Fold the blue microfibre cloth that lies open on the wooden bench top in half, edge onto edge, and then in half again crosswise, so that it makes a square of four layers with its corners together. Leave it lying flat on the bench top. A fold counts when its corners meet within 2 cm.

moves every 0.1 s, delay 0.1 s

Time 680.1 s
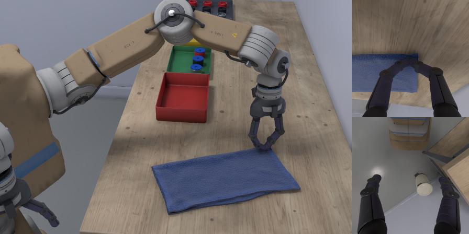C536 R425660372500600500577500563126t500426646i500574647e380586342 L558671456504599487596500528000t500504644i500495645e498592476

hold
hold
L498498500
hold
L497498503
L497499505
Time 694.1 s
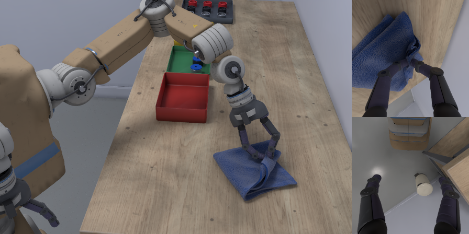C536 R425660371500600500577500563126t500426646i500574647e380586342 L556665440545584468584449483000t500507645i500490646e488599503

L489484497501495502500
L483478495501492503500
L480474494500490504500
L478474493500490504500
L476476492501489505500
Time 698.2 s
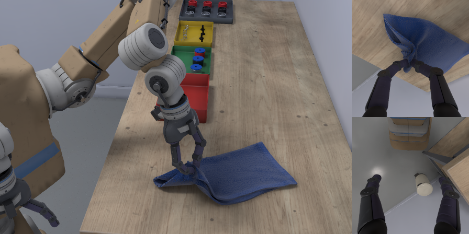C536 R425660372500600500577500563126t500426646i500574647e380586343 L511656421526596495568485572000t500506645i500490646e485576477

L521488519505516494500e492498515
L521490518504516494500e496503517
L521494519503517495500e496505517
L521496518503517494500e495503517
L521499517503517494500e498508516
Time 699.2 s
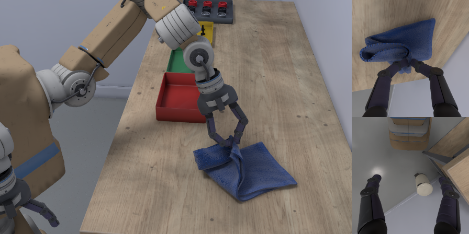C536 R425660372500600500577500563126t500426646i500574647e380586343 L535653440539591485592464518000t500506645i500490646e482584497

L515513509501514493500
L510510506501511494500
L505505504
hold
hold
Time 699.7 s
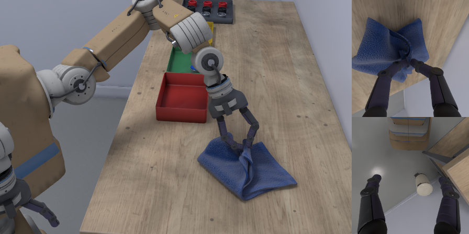C536 R425660372500600500577500563126t500426646i500574647e380586342 L543660444544587477589455499000t500506645i500490646e484595505

hold
hold
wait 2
L498499500500501500500
L499499500
L502499498500501499500
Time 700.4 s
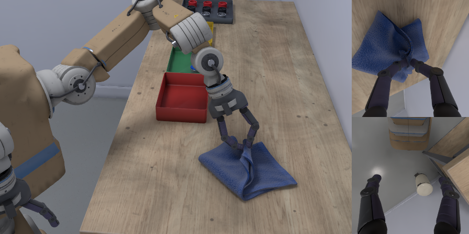C536 R425660371500600500577500563126t500426646i500574647e380586342 L543660444544587477589455498000t500506645i500490646e484595505

L505499494500502499500
L509501491500503499500
L512502490500504498500
L514502488500504498500
L513502488500504498500
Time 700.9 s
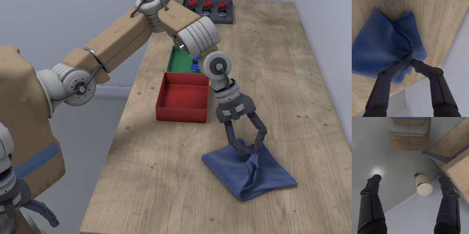C536 R425660371500600500577500563126t500426646i500574647e380586342 L548661440544586475588453494000t500506645i500490646e487595502

L511502490500503498500
L508501492499502498500
L504500496
hold
hold
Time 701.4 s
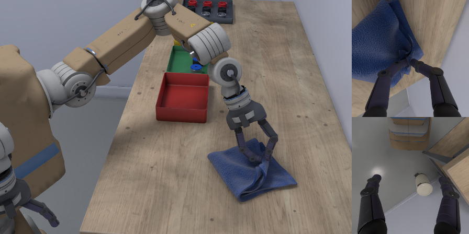C536 R425660372500600500577500563126t500426646i500574647e380586342 L553663435545585473587451491000t500506645i500490646e490595498

hold
L501498501500501499500
L503498502
L502500505500502499500
L499501507500504499500
L496501508500504499500
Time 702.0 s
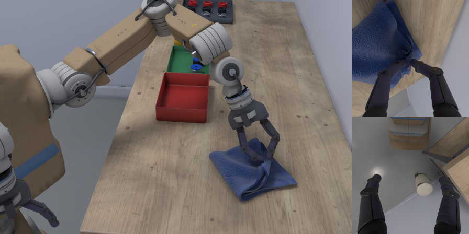C536 R425660371500600500577500563126t500426646i500574647e380586342 L555663436545585472586451489000t500506645i500490646e490596499

L494502509501503499500
L493502509501503498500
L493501508
L494501507500502499500
L495501506
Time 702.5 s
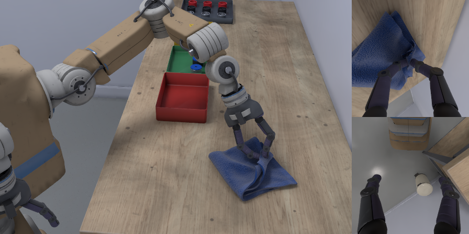C536 R425660371500600500577500563126t500426646i500574647e380586342 L553664440545584470584449484000t500506645i500490646e488600504

L496499503500501500500
hold
hold
hold
L500498499
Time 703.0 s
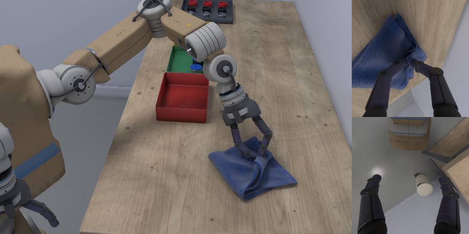C536 R425660371500600500577500563126t500426646i500574647e380586342 L552665442545584469584449483000t500506645i500490646e487601506

L502496496500499500500
L504495493
L505496491500499500500
L505497490499498500500
L504497490499498500500
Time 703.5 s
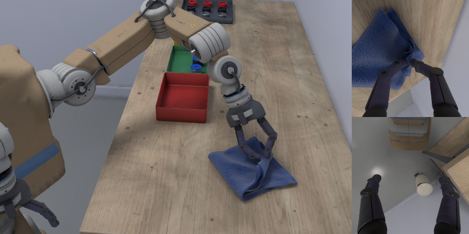C536 R425660371500600500577500563126t500426646i500574647e380586342 L554664439545584470585449485000t500506645i500490646e489600503

L503497492500499500500
L502498494500499501500e506499491
L501498496
hold
hold
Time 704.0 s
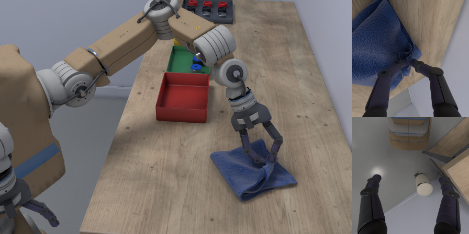C536 R425660371500600500577500563126t500426646i500574647e380586342 L556664435544585470586450487000t500506645i500490646e492598498

hold
hold
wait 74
L497499503500501499500
L496499506
L495500509500502499500
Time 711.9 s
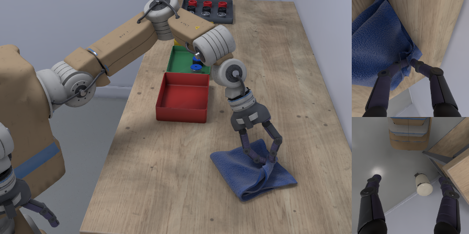C536 R425660371500600500577500563126t500426646i500574647e380586342 L556664436545584470585450486000t500506645i500490646e491599499

L495500510500502498500
L495500508500502498500
L495500506501502499500
L497499504
hold
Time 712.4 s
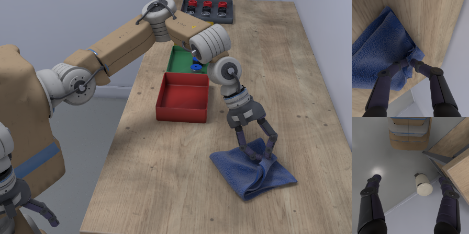C536 R425660372500600500577500563126t500426646i500574647e380586342 L554665439546583469584448483000t500506645i500490646e489603504

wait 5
Lt500472481i500541470
Lt500485490i500527483
Lt500506499i500502497
Lt500518501i500486501
Lt500519502i500482502
Lt500514501i500484502
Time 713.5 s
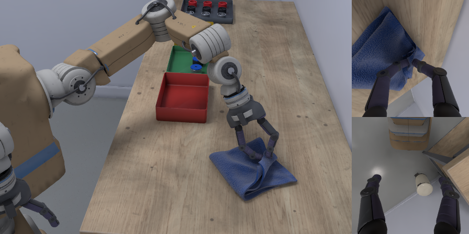C536 R425660372500600500577500563126t500426646i500574647e380586342 L554665440545583469584448483009t500514645i500488645e489603504

Lt500504500i500493500
Li500499500
hold
Lt500496499i500507498
Lt500491498i500514496
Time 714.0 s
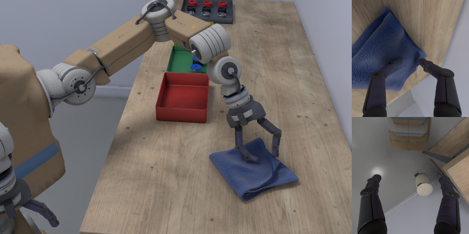C536 R425660372500600500577500563126t500426646i500574647e380586342 L554665440545583469584448483035t500526646i500475647e489603504

L499497500t500490497i500515495
Lt500503501i500494502
Lt500507502
L499497501
hold
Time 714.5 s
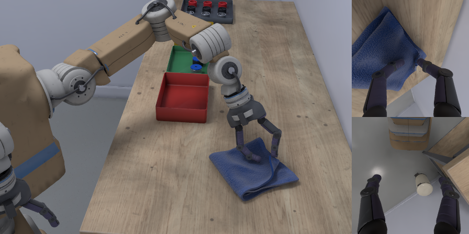C536 R425660371500600500577500563126t500426646i500574647e380586342 L555665440545583469584448483030t500524646i500477646e489602504

L501497500
L503497499
L507497498
L513498497
L517498496
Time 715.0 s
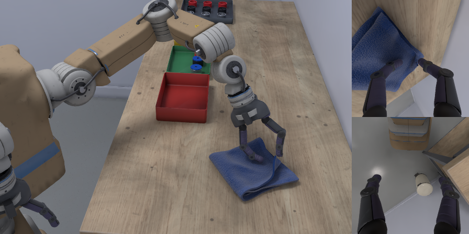C536 R425660372500600500577500563126t500426646i500574647e380586342 L558664439545584469584448483033t500525646i500475647e490602502

L519498495
L521498495
L521498495
L520495496
L518490496
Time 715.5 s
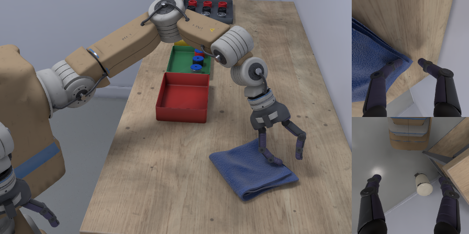C536 R425660371500600500577500563126t500426646i500574647e380586342 L569664436545584469584449483034t500525646i500475647e494598494

L515485496
L510479497
L505474499
L502470500
L499472500
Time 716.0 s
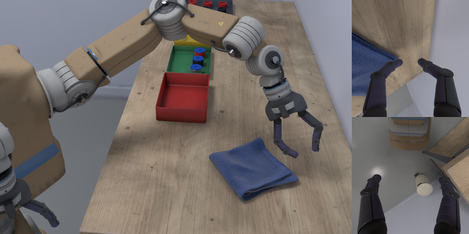C536 R425660371500600500577500563126t500426646i500574647e380586342 L576655435545583469584448483034t500525646i500475647e495593485

L498483500
L498494501
hold
hold
L497498500498495502500t500506500i500494500
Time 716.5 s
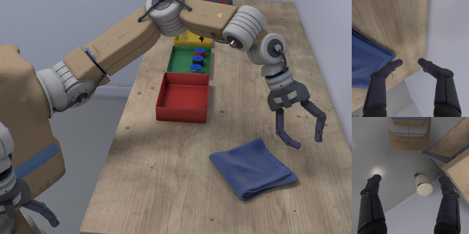C536 R425660372500600500577500563126t500426646i500574647e380586342 L576649435545583469584448483034t500525646i500475647e494589483

L496498499496490503500
L495499499496487504500t500505500
L494500499495485504500
L494501499495484505500
L494501499495484505500
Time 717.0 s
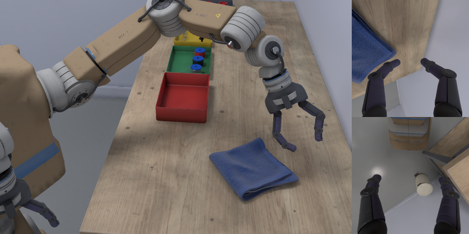C536 R425660371500600500577500563126t500426646i500574647e380586342 L575650434546584472588453505046t500531646i500469647e494589483

L494501500495484505500
L494501499495484505500
L493502499495484505500
L493503499495484505500
L494503499494484505500
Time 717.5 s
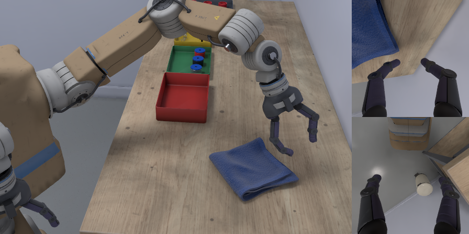C536 R425660371500600500577500563126t500426646i500574647e380586342 L572652434546586478586463535046t500532646i500469647e495590481

L494502499494484505500
L494503499495484505500
L494503499495485505500
L493503499495484505500
L493504499495484505500
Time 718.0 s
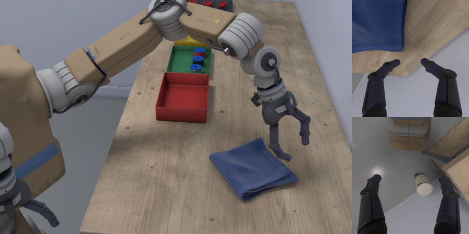C536 R425660371500600500577500563126t500426646i500574647e380586342 L570654433543588482574476563046t500532646i500469647e496590479

L494505498495484505500
L494506498495484505500
L493506499494484505500
L493507499494484505500
L493507499495485505500
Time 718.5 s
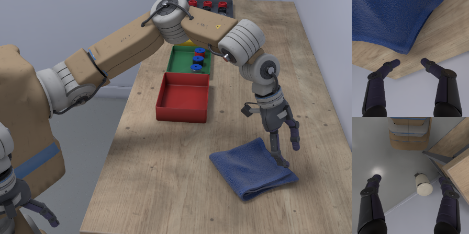C536 R425660371500600500577500563126t500426646i500574647e380586342 L567658432540591486553490584046t500532646i500469647e497591477

L493507498495485505500
L494506499495486505500
L495504499497490504500
L496502500498495502500
hold
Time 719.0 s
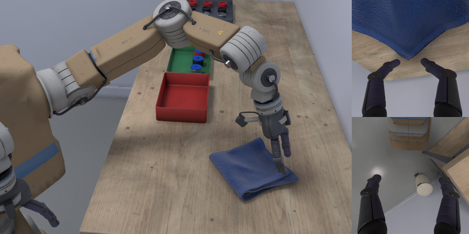C536 R425660371500600500577500563126t500426646i500574647e380586342 L565662432535593488532500595046t500532646i500469647e499593475

hold
hold
L499502500
L498506499
L498509500
L498510500501499499500
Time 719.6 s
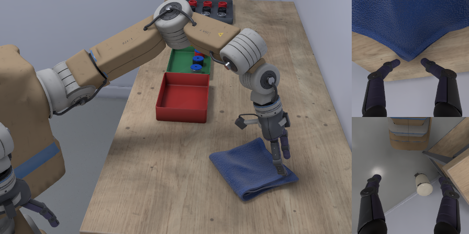C536 R425660371500600500577500563126t500426646i500574647e380586342 L565664431535593487532501595046t500532646i500469647e499594476

L498508499
L498505499
L498502500
L498500501
hold
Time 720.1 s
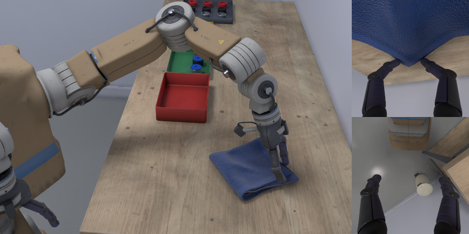C536 R425660371500600500577500563126t500426646i500574647e380586342 L565669431536593489531499595046t500532646i500469647e500596476

hold
Lt500495500i500505500
hold
Lt500495500i500505500
Lt500495500i500505500
Lt500495500i500505500
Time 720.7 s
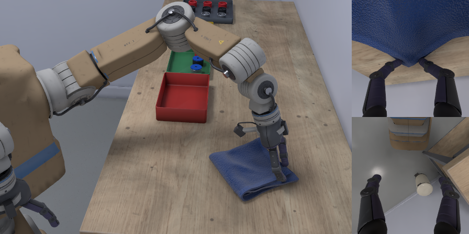C536 R425660371500600500577500563126t500426646i500574647e380586342 L565669431536593489532500595037t500527646i500473647e500596476

Lt500495500i500505500
Lt500495500i500505500
Lt500495500i500505500
Lt500495500i500506500
Lt500495500i500506500
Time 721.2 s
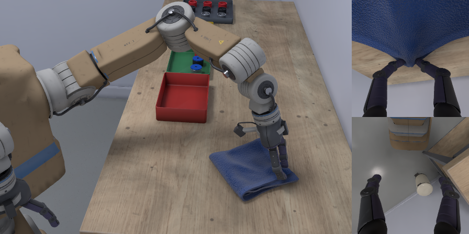C536 R425660371500600500577500563126t500426646i500574647e380586342 L565669431536593489532500595022t500519646i500480647e500596476

Lt500495500i500506500
Lt500495500i500506500
Lt500495500i500506500
Lt500495500i500506499
Lt500495500i500506499
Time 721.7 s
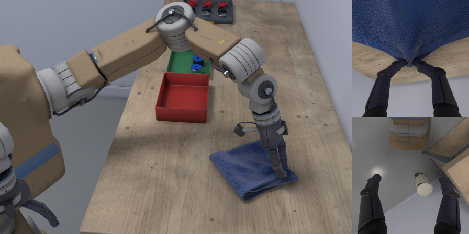C536 R425660371500600500577500563126t500426646i500574647e380586342 L565669431536593489532500595006t500511646i500488647e500596476

Lt500494499i500507499
Lt500493499
Lt500492497i500512495
Lt500479489i500530483
Lt500469480i500544468
Lt500467477i500547463
Li500547464
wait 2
L499495500500501500500
L499493499
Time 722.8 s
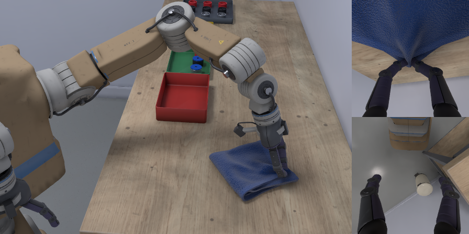C536 R425660371500600500577500563126t500426646i500574647e380586342 L565669431536593489532500595001t500507646i500490648e500596476

L501493497
L504494496
L504496496
L503497497499500500500
L501498498
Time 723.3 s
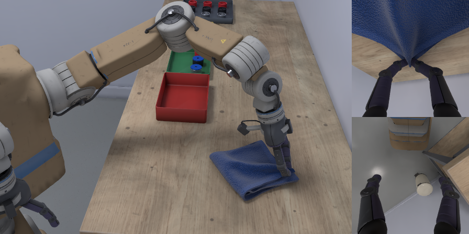C536 R425660371500600500577500563126t500426646i500574647e380586342 L567667430536593488532500595001t500507646i500490648e500595473

L499498499500500500500
hold
hold
Lt500468478i500546465
Lt500480487i500534478
Lt500504497i500505494
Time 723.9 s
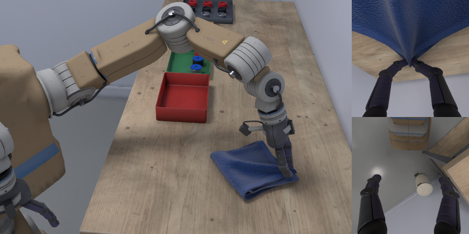C536 R425660371500600500577500563126t500426646i500574647e380586342 L567667429535593488532500595001t500507646i500490648e500595472

Lt500521500i500483499
Lt500523500i500478500
Lt500520501i500478501
Lt500507500i500490500
Lt500500501i500498500
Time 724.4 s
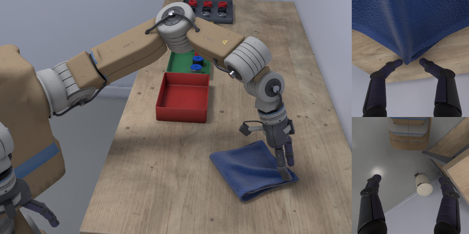C536 R425660371500600500577500563126t500426646i500574647e380586342 L567667429535593488532500595042t500531646i500472646e500595472

Lt500498500
hold
L499497501
hold
hold
L498497500
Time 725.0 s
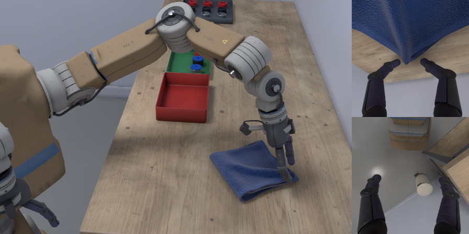C536 R425660371500600500577500563126t500426646i500574647e380586342 L568666429535593488532500595044t500531646i500470646e500595472

L498496500
L498495500
L498494500
L498493501
L498492501
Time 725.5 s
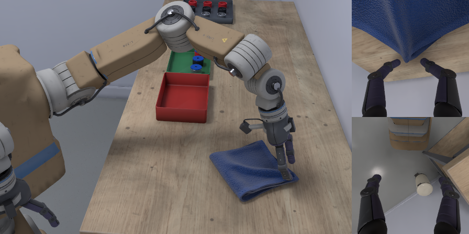C536 R425660371500600500577500563126t500426646i500574647e380586342 L568665429535593488532500595044t500531646i500470646e500594471

L498489501
L498485500
L498482500
L498481500
L498488500
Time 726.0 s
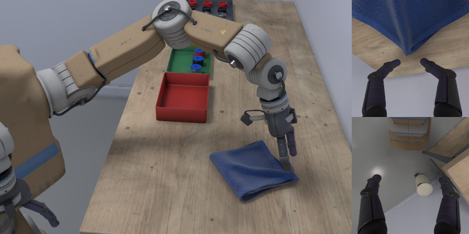C536 R425660371500600500577500563126t500426646i500574647e380586342 L568658429535593488532500595044t500531646i500470646e499591470

hold
hold
hold
L496500501t500495500i500504500
L495501500
L495502500t500495500i500504500
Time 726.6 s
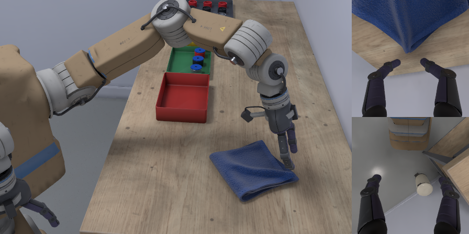C536 R425660371500600500577500563126t500426646i500574647e380586342 L567657429535593488532500595042t500529646i500471646e498590470

L494502500t500495500i500504500e503506502
L494502500t500495500i500504500
L495502500t500495500i500504500
L495501499t500495500i500504500
L494501499t500495500i500504500
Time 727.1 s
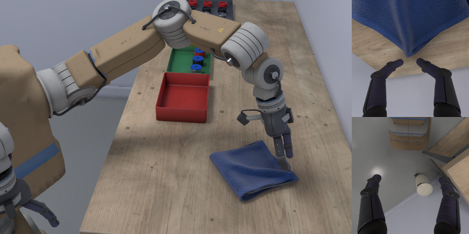C536 R425660372500600500577500563126t500426646i500574647e380586342 L565659429535593488532500595027t500521646i500477646e499592472

L494502500t500495500i500504500
L494502500t500495500i500504500
L495502500t500495500i500504500
L494502500t500495500i500504500
L494502500t500495500i500504500
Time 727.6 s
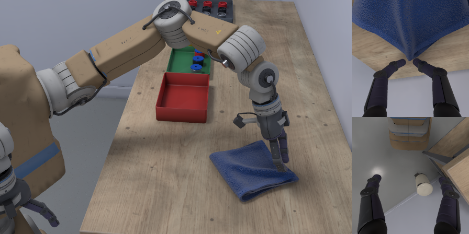C536 R425660371500600500577500563126t500426646i500574647e380586342 L563661428535593488532500595013t500513646i500483646e499592474

L495502500t500495500i500504500
L496500500t500495500i500504500
L497499500i500504500
Li500504500
Li500504500
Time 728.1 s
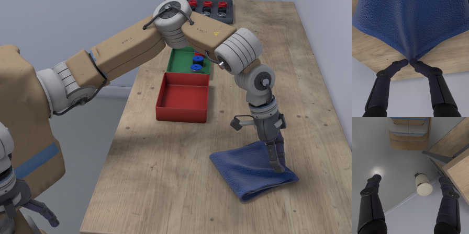C536 R425660371500600500577500563126t500426646i500574647e380586342 L562662428535593488532500595000t500505646i500489646e499593475

Li500505500
Li500505500
Lt500497499i500505498
Lt500495498i500506497
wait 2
L499501500
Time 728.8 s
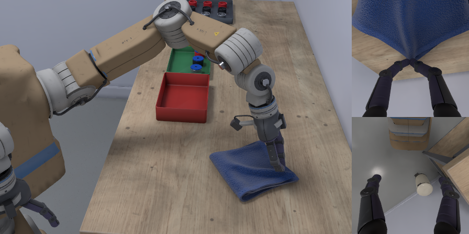C536 R425660371500600500577500563126t500426646i500574647e380586342 L562662428535593488532500595000t500505646i500492647e499593475

L500505500
L501507501
L502507501t500497498i500505498
L503506500t500491496i500513494
L504505500t500479489i500529483
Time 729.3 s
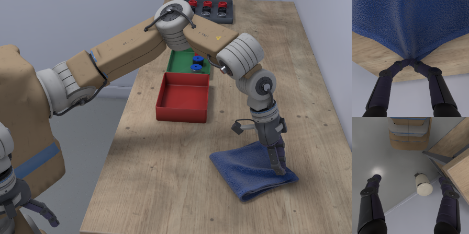C536 R425660371500600500577500563126t500426646i500574647e380586342 L563665428535593488532500595000t500505646i500492647e500595475

L505503500t500470480i500541469
L506502500t500470479i500542467
L506500500
L505499500
hold
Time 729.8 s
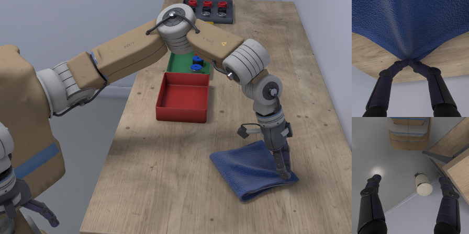C536 R425660371500600500577500563126t500426646i500574647e380586342 L567668428535593488532500595000t500502645i500493646e501596472

L500498500
hold
hold
L499494500500499499500
L500489500
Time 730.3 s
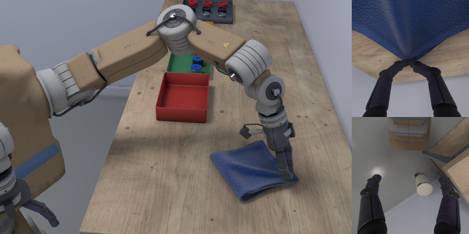C536 R425660371500600500577500563126t500426646i500574647e380586342 L568668428535593488532500595000t500502645i500493646e501596471

L501484500
L502481500
L503479500
L504479499
L504482499t500472480
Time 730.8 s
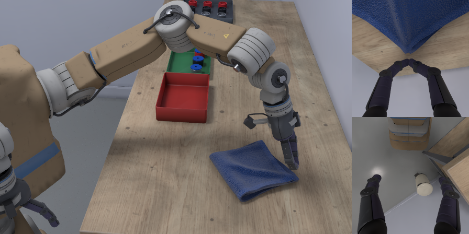C536 R425660371500600500577500563126t500426646i500574647e380586342 L570659428536593488531500595000t500502645i500493646e500592468

L503485499
L501490500t500475482i500539471
Lt500481487i500532479
Lt500487491i500524486
Lt500494495i500514492
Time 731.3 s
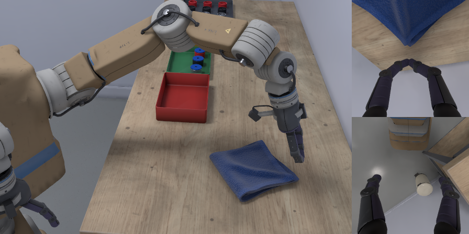C536 R425660371500600500577500563126t500426646i500574647e380586343 L572655427536593488532500595000t500503645i500493646e499590464

L497499500t500500499i500504498
L493502499t500501499i500500499
L489505498
L486508498
L485510499
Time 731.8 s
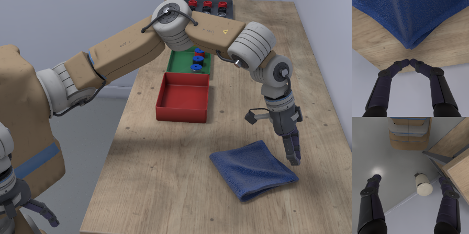C536 R425660371500600500577500563126t500426646i500574647e380586343 L569657427536593488531500595000t500506644i500492646e499590466

L486512500t500503501i500498501
L488514502500500501500i500499502
L491513503
L493511504t500500501i500502501
L495505503i500503500
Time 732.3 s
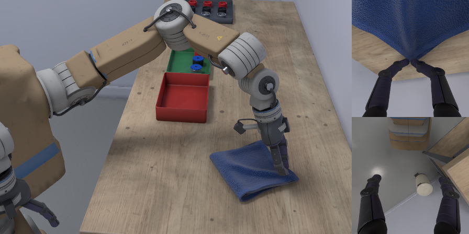C536 R425660371500600500577500563126t500426646i500574647e380586342 L564664427535593488531500595002t500509645i500490647e499593472

L497500501t500498500i500503499
Lt500497498i500508496
Lt500485491i500525485
Lt500475484i500537472
L498500502t500481488i500530479
L499502504t500488493i500521487
L499503505499501500500t500495497i500512494
